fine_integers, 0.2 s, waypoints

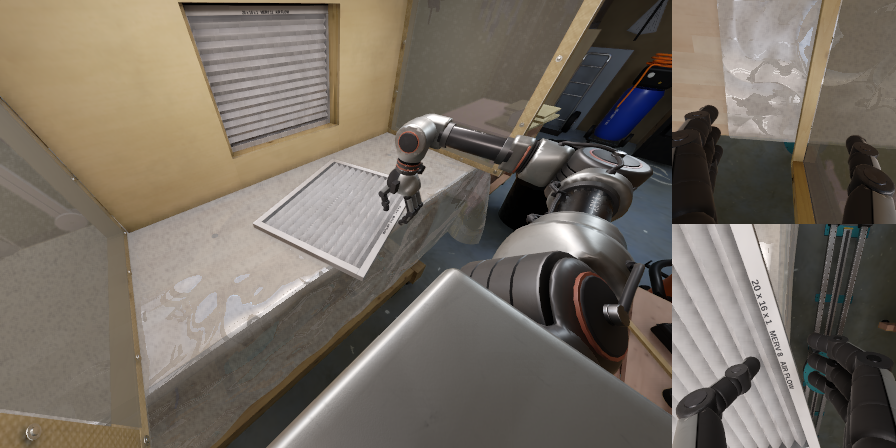R 397 -531 63, 0 0 -100, -99 -13 0, 49, tips 0 -34 145, 23 33 146, 0 33 146, -23 33 146. L 582 261 270, 0 0 -100, 0 -100 0, 126, tips 0 76 145, 23 -74 147, 0 -74 147, -23 -74 147. Camera 113 -52 519, 55 -46 -70, -64 -77 0
39667,-53122,6265,-23606,20637,8,4908,0,-3426,14467,2303,3252,14632,0,3252,14632,-2303,3253,14632,58198,26142,27036,31415,9,-6,12610,0,7573,14487,2303,-7403,14656,0,-7404,14656,-2303,-7404,14656

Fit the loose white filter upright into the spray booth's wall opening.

39774,-53157,5024,-23600,20645,12,4940,0,-3441,14460,2303,3260,14617,0,3261,14617,-2303,3261,14617,58203,26132,27039,31416,9,-6,12610,0,7573,14487,2303,-7403,14656,0,-7404,14656,-2303,-7404,14656
